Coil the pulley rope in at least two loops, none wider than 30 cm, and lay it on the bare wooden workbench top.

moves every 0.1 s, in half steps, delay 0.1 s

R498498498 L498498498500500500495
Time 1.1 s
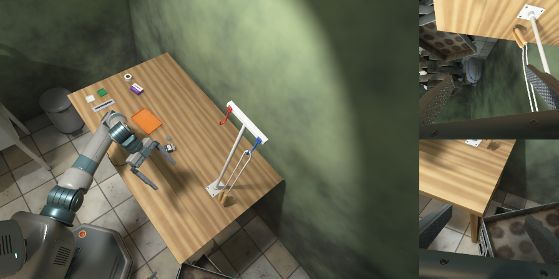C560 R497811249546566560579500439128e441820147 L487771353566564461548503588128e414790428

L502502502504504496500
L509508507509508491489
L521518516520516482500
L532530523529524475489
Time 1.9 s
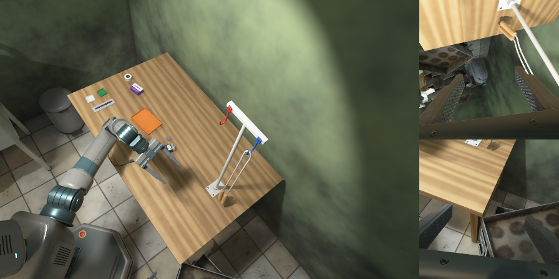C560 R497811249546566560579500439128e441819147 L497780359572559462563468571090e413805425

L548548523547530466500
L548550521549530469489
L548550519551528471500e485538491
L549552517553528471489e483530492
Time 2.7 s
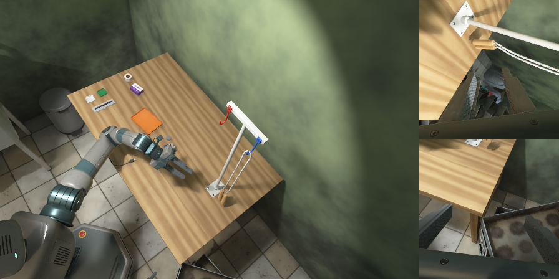C560 R497811249546566560579500439128e441819147 L514798365579553470558420512046e409818422

L552558501561530474500
L551558497563530476500
L553560493563530476500
L553560491565532476500
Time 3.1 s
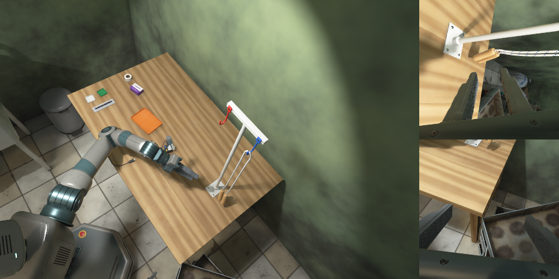C560 R497811249546566560579500439128e441819147 L524809365582551474545415472040e408817422

L553560487567532476500
L554560483567532476500
L552560477568534478500
L553560475568534478500
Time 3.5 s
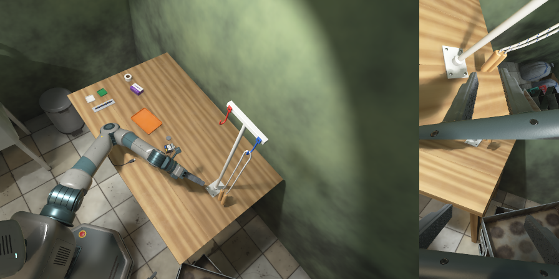C560 R497811249546566560579500439128e441819147 L534820362584550478525429434040e411811424

L553560471570536479500
L553560469570536479500
L549552469564532482500
L541542472554526485500
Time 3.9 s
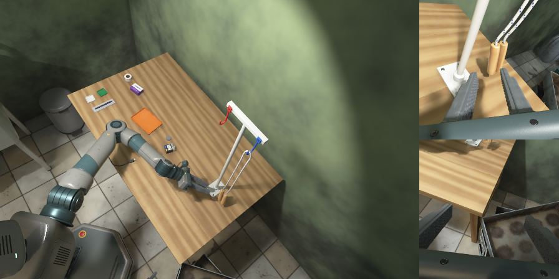C560 R497811249546566560579500439128e441819147 L543831357585548481501461408040e419806423

L526526478535518489500
L511512487519510494500
hold
hold
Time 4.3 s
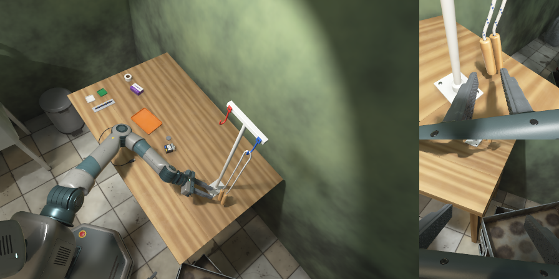C560 R497811249546566560579500439128e441819147 L547834355586547481492476403040e423809421

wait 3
L498496500
L496494500
hold
hold
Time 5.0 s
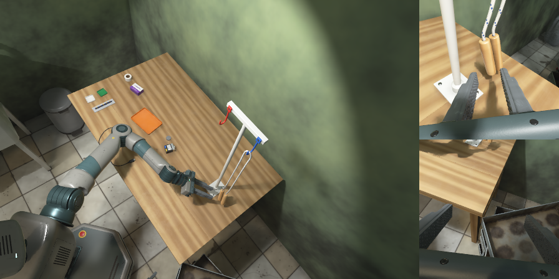C560 R497811249546566560579500439128e441819147 L547834355586547481492476403040e423809421

hold
L520496496
L545494494
L563494492498500500500
L567492490
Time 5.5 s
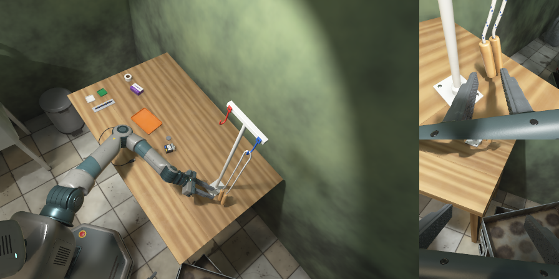C560 R497811249546566560579500439128e441819147 L551834354586547481492476403040e428813418

L553494491
L537494494498500498500
L518496496
hold
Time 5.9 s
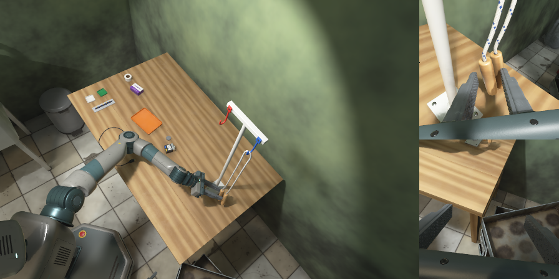C560 R497811249546566560579500439128e441819147 L560834353586547481492475404040e433816414

hold
L498496500500500500460
hold
hold
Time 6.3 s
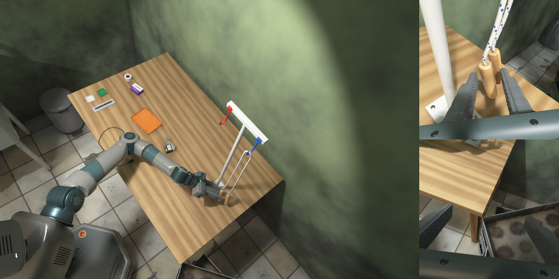C560 R497811249546566560579500439128e441819147 L561833353586547481492475404021e434816414

hold
hold
hold
L463478486
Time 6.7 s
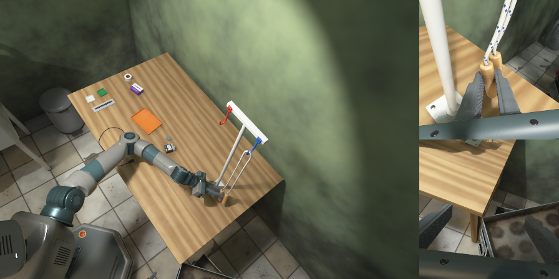C560 R497811249546566560579500439128e441819147 L561833353586547481492475404020e434816414

L428458475496498504500
L407430461487498513500
L410412453475496526500
L426396451464494539500
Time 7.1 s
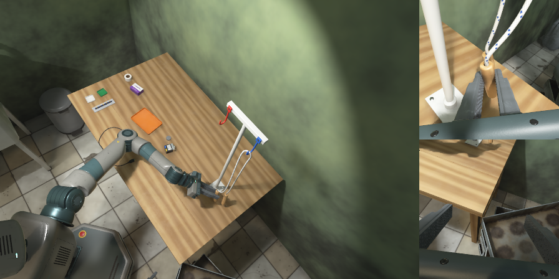C560 R497811249546566560579500439128e441819147 L550826349585549480494470405020e431810418

L439386448459490548500e566466478
L449382449459488552500e595486451
L453382449463486553500e610484438
L458386454469484553500e617472431
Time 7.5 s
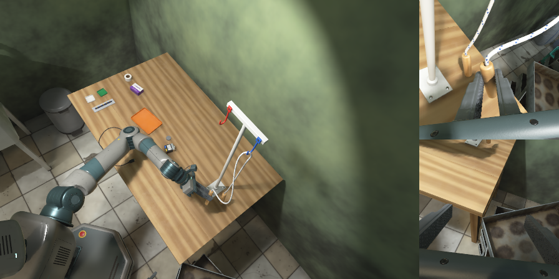C560 R497811249546566560579500439128e441819147 L541808341571564472511450414020e443805413

L460388456473482552500e620454423
L465400463480484544500
L474432473487490529500
hold
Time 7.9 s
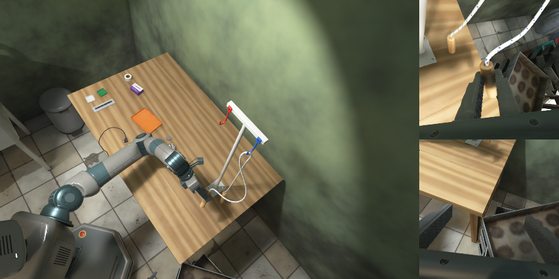C560 R497811249546566560579500439128e441819147 L535791335554577467535444425020e460797402

hold
hold
hold
hold
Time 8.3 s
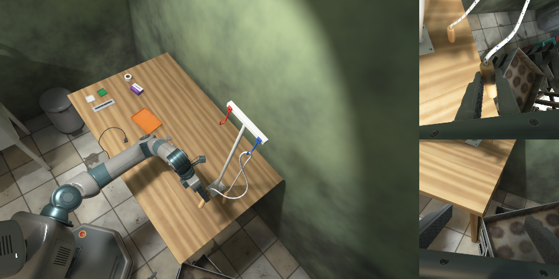C560 R497811249546566560579500439128e441819147 L534788334552579466537444426020e461797401

hold
L498498496
hold
hold
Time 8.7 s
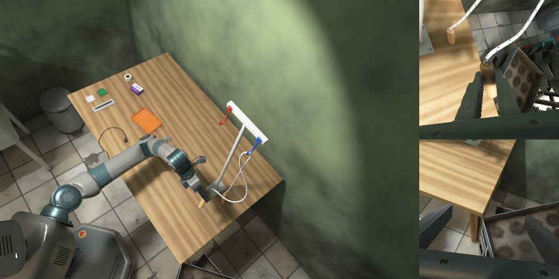C560 R497811249546566560579500439128e441819147 L534788334552579466537444426020e461797401

hold
L496496498
R496496500 L496494498
R496492500 L496490498
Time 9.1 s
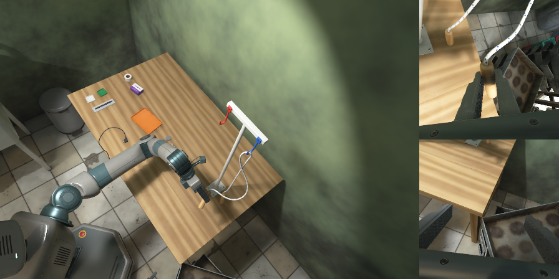C560 R497811249546566560579500439128e441819147 L534789333552579466537444426020e461797401

R496484500e500488500 L498482498e504486496
R498474498e498478500 L498474498e502476498
R498464498e498466500 L498464498e500464498
R498456498e498460500 L496456500e500458498
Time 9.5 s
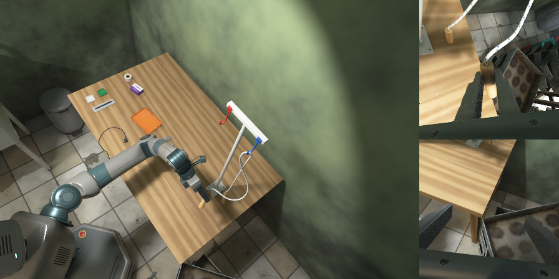C560 R497808249546566560579500439128e442816147 L534786333552579466537444426020e462793401

R498448498e500452500 L496448500e502452496
R498440498e502446500 L496438500e507446495
R498436500e504442500 L498434498e509442493
R496436500e504442500 L498434498e507442495
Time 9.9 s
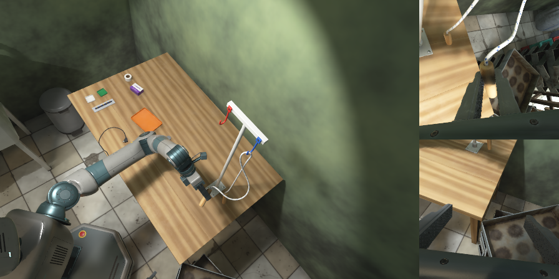C560 R497800249546566560579500439128e442807147 L534777334552579466537444426020e462784401

R496442500e502446500 L498442498e504446496
R496446498e500450500 L496446498e502450496
R498448498e500452500 L496446498e502450496
R498450498e498452500 L496448498e502452496
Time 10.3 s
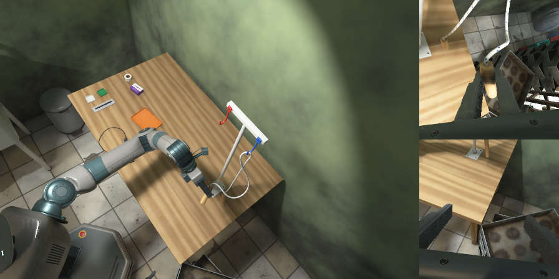C560 R497790249546566560579500439128e442797147 L534767333552579466537444426020e462775400

R498448500e498452500 L498446498e502450496
R496446500e498448500 L498444500e502448496
R496442500e500446500 L498442500e502444496
R496444498e500448500 L496444500e502446498
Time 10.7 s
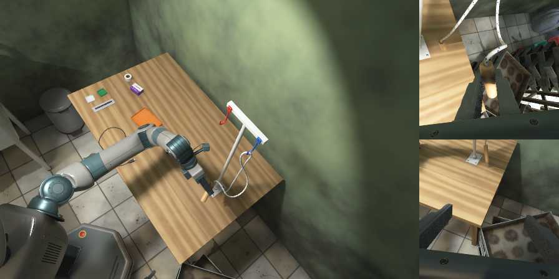C560 R497782249546566560579500439128e442791147 L534759333552579466537444426020e462768400

R498446498e500450500 L496446498e502448498
R498448498e498452500 L496448498e502450496
R498446498e500448500 L496444498e504448496
R496450498e498452500 L496448498e502450496
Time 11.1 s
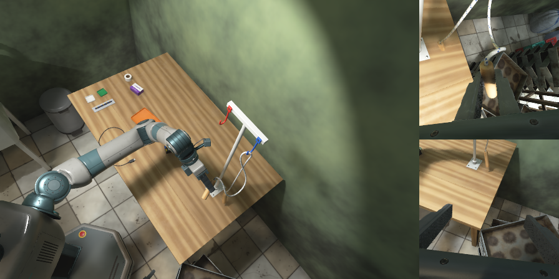C560 R497772249546566560579500439128e442779147 L534749333552579466537444426020e462757401

R496446498e500450500 L496444498e504448496
R496446500e500452502 L498446498e504450496
R498446500e500450502 L498446498e504450496
R498446500e500448502 L498444498e504448496
